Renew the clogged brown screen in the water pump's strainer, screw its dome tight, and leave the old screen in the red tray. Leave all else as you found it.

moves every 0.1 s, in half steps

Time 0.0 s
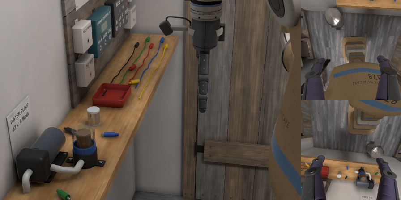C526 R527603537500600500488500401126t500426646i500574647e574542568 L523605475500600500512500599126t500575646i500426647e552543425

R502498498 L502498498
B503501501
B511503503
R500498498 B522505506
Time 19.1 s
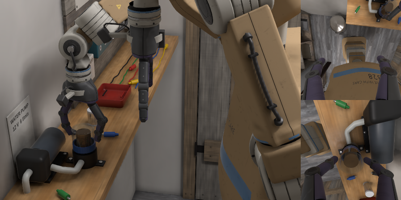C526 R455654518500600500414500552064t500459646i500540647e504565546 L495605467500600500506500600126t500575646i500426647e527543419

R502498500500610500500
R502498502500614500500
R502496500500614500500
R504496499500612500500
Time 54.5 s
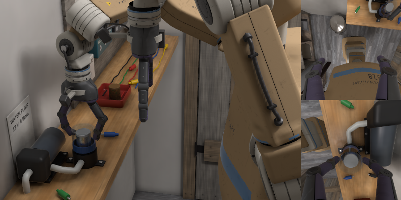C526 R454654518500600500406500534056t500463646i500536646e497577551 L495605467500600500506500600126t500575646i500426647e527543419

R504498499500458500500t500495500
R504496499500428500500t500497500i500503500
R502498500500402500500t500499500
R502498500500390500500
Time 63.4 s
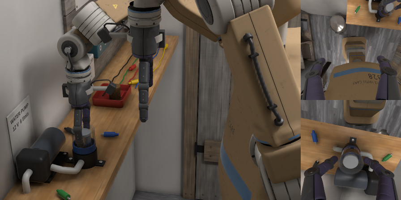C526 R455655518500600500504500400064t500459646i500540646e501569549 L495605467500600500506500600126t500575646i500426647e527543419

R502498500500386500500
R502498500500388500500e499500494
R504496499500386500500e497504497
R502496500500386500500e498506498
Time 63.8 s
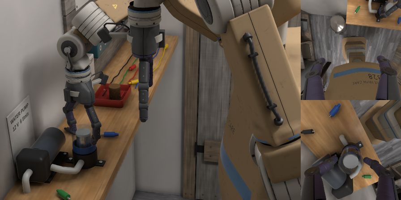C526 R455655518500600500576500435064t500459646i500540646e501569548 L495605467500600500506500600126t500575646i500426647e527543419

R502498500500386500500e498506498
R502498500500386500500e497504497
R504498499500388500500e499502496
R504498499500384502500e500500498
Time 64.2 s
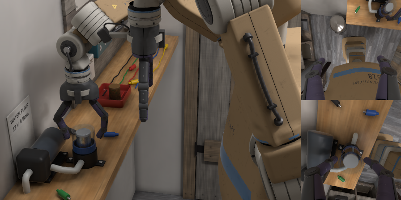C526 R455655518501600500599499514064t500459646i500540646e501569548 L495605467500600500506500600126t500575646i500426647e527543419

R502496500500386502500e498502498
R502496500500386500500
R502498500500386500500e499502496
R502498500500388500500e498506498
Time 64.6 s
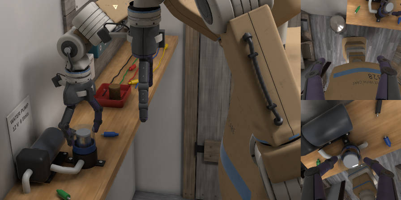C526 R455655518500600500556500583064t500459646i500540646e502569548 L495605467500600500506500600126t500575646i500426647e527543419

R502498500500388500500e496506499
R502496500500386500500e496506499
R504496499500386500500
R504498499500388500500e500502498
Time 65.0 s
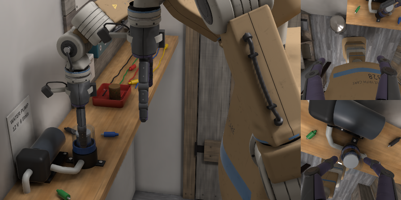C526 R455655518500600500476500597064t500459646i500540646e502569548 L495605467500600500506500600126t500575646i500426647e527543419

R502498500500386500500
R502498500498392500500
R502496500500408500500
R504496499500430500500
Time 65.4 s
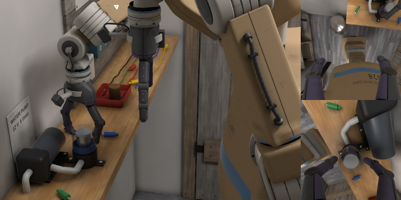C526 R455655518500600500415500553064t500459646i500540646e503567547 L495605467500600500506500600126t500575646i500426647e527543419

R502498500500460500500
hold
hold
hold
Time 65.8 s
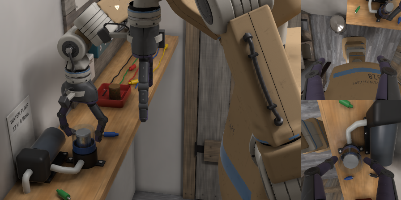C526 R454655518500600500407500537064t500459646i500540646e503566546 L495605467500600500506500600126t500575646i500426647e527543419

R504496499500498500500t500512500i500488500
R504496499500494500500
Rt500502500i500497500
R502498500500500500500t500507498i500487497
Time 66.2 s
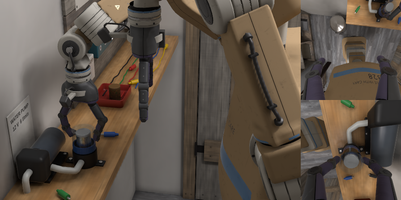C526 R455655518500600500406500535054t500464646i500535647e504566546 L495605467500600500506500600126t500575646i500426647e527543419

R502498500500512500500t500516496i500475493
R502498500500528500500t500523494i500467489
R502498500500560500500
R502498500500594500500t500524493i500467489
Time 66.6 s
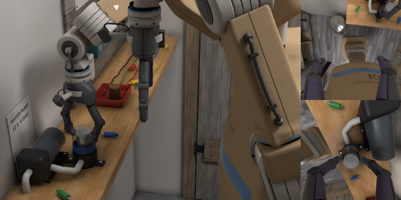C526 R455655518501600500422501563050t500466646i500533646e503567547 L495605467500600500506500600126t500575646i500426647e527543419

R502498500500612502500
R502498500500612502500
R502496500500612500500
R502498500500616500500
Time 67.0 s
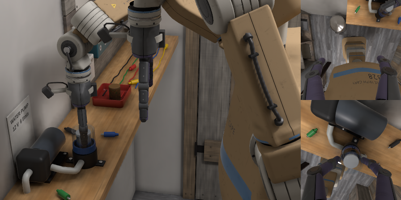C526 R455655518500600500493500600050t500466646i500533646e500571550 L495605467500600500506500600126t500575646i500426647e527543419

R502498500502616500500
R502498500502614500500
R502498500500614500500e495508497
R502496500500614500500e501498496
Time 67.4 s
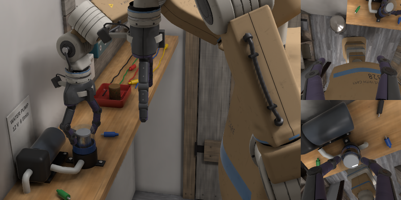C526 R455655518500600500570500572050t500467646i500533646e498574551 L495605467500600500506500600126t500575646i500426647e527543419

R502496502500614500500e501496494
R502498502502614500500
R502498502502616500500e497506497
R502498502500614500500e499500496
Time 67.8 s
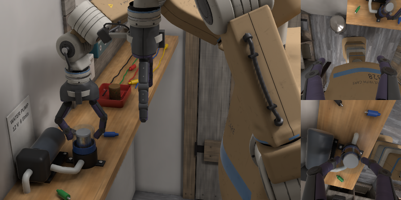C526 R455655518500600500600500497050t500467646i500533646e498574551 L495605467500600500506500600126t500575646i500426647e527543419

R502498502500614500500e501498496
R502496502500614500500e499502496
R502496502500614500500e499502496
R504498501500614500500e499500496
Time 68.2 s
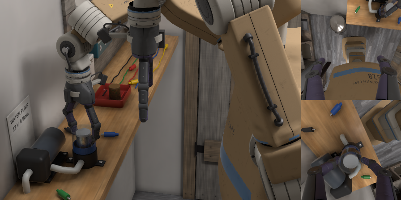C526 R454655518500600500565500424050t500467646i500533646e498574551 L495605467500600500506500600126t500575646i500426647e527543419

R504498501500614500500
R504498501500616500500e494504493
R504498499500612500500e500498492
R504496499500616500500e500498492
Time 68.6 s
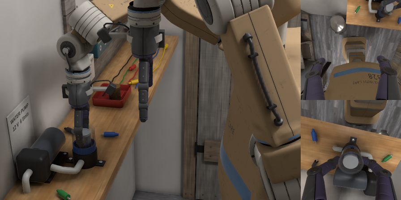C526 R455655518500600500486500401050t500467646i500533646e498574551 L495605467500600500506500600126t500575646i500426647e527543419

R504496499500612500500e497504497
R502498500500612500500e497504497
R502498500500614500500e499500496
R504496499500610500500
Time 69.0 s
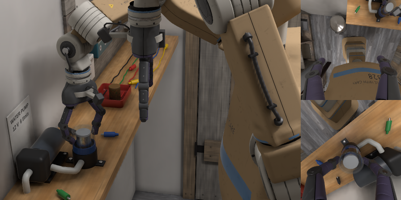C526 R455655518500600500424500435050t500467646i500533646e498574550 L495605467500600500506500600126t500575646i500426647e527543419

R504498499500594500500e499502496
R502498500500576500500
R502496500500554500500
R502498500500536500500
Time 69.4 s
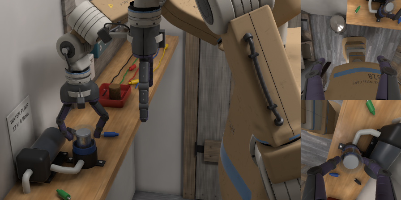C526 R455656518500600500401500490050t500467646i500533646e498575551 L495605467500600500506500600126t500575646i500426647e527543419

R502498500500530500500
R502496500500530500500
R502496500500528500500
R502496500500528500500
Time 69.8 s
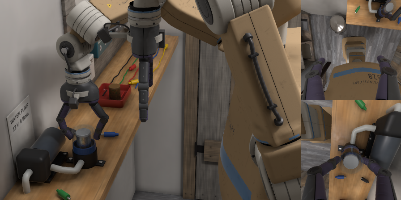C526 R455656518500600500401500511050t500467646i500533646e497576551 L495605467500600500506500600126t500575646i500426647e527543419

R502498500500528500500e501496496
R502498500500530500500
R502496500500530500500
R502496500500528500500e492518500
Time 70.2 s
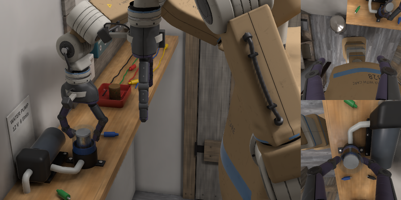C526 R455656518500600500405500531050t500467646i500533646e497576551 L495605467500600500506500600126t500575646i500426647e527543419

R502498500500518500500
hold
hold
R502496500t500517496i500474493
R502494500t500506499i500491499
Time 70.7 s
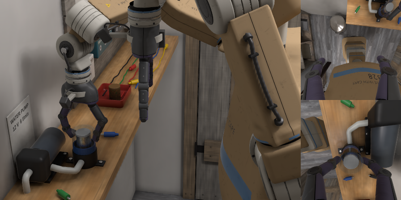C526 R455656518500600500406500534050t500466646i500533646e496578551 L495605467500600500506500600126t500575646i500426647e527543419

Rt500499500i500501500
R502492500t500497500i500503500
R504474499t500496500i500505500
R505454497500498500500t500484500i500517500e517468484
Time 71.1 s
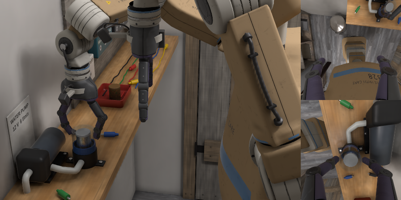C526 R454653518500600500407500536056t500463646i500536647e497576551 L495605467500600500506500600126t500575646i500426647e527543419

R514440497500488500500t500471499i500527500e529450482
R525432495500474500500t500466500i500535500e536444486
R553424489500460500500t500478500e549434500
R580422483500452500500t500492501e556432512
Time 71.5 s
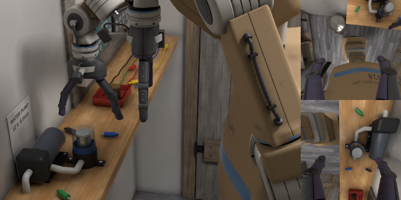C526 R462638517500600500401500514126t500427646i500573647e505564550 L495605467500600500506500600126t500575646i500426647e527543419

R594428482500448500500t500496499
R594436480500450498500
R578450483502464498500t500499500
R555466488502480498500
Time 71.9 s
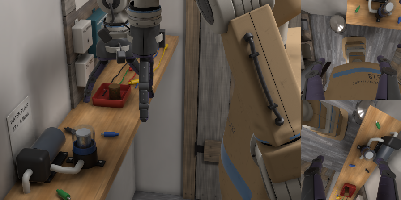C526 R479626513499600500401499484126t500425646i500574647e516553555 L495605467500600500506500600126t500575646i500426647e527543419

R531482493
hold
hold
hold
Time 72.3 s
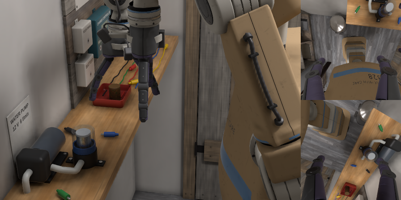C526 R481624513500600500402500482126t500426647i500574647e518552555 L495605467500600500506500600126t500575646i500426647e527543419

hold
hold
hold
hold
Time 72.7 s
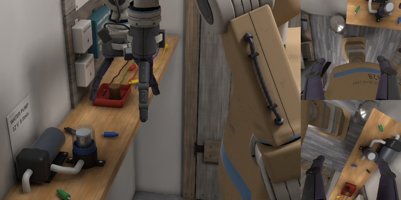C526 R482624513500600500402500482126t500426647i500574647e518552555 L495605467500600500506500600126t500575646i500426647e527543419

hold
hold
hold
hold
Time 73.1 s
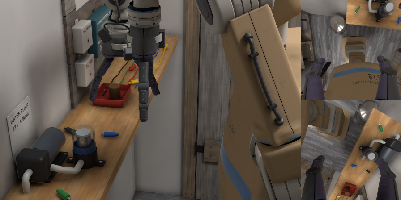C526 R481625513500600500402500482126t500426647i500574647e518552555 L495605467500600500506500600126t500575646i500426647e527543419

done
